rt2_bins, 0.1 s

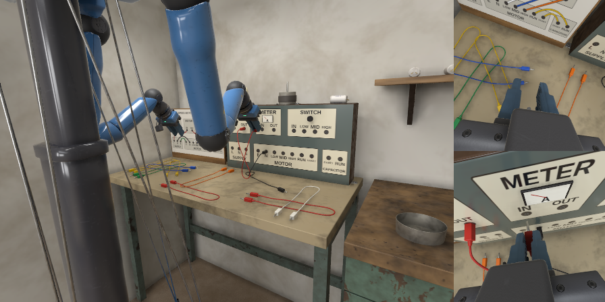R 616 -76 223, 67 -1 -75, 0 -100 1, 12. L 444 250 212, 66 14 -74, 20 -98 0, 26. Base. Camera -366 -645 373, 78 59 -22, 59 -80 -5

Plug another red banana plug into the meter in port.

0 128 128 128 128 128 128 255 128 128 128 128 128 128 184 128 128 128
